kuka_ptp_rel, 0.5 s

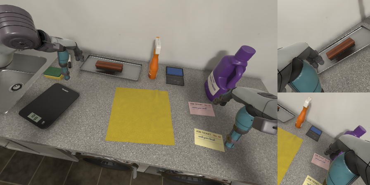R joints 23 82 31 122 78 -83 28, 576 -491 1131, 0 0 -100, 100 0 0, 119, tips 21 -14 152, 30 130 154, 6 130 155. L joints 103 40 -61 113 51 -96 61, 750 106 1063, 0 0 -100, -100 -1 0, 106, tips 22 5 153, 30 -121 155, 6 -121 154. Torso joints 412. Base. Camera 354 -244 1473, 61 6 -79, 18 -98 7

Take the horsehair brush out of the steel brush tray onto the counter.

R: PTP_REL {A1 0.01, A2 0.00, A3 0.03, A4 0.09, A5 -0.02, A6 -0.06, A7 0.07}
L: PTP_REL {A1 2.28, A2 -10.27, A3 -2.85, A4 -17.35, A5 -3.93, A6 5.19, A7 -4.41}
L: GRIP(78.3)
L: SET_thumb({thumb_x 0.0, thumb_y -11.3, thumb_z 0.2})
L: SET_index({index_x -0.1, index_y 10.7, index_z 0.2})
L: SET_middle({middle_x 0.1, middle_y 11.5, middle_z 0.0})
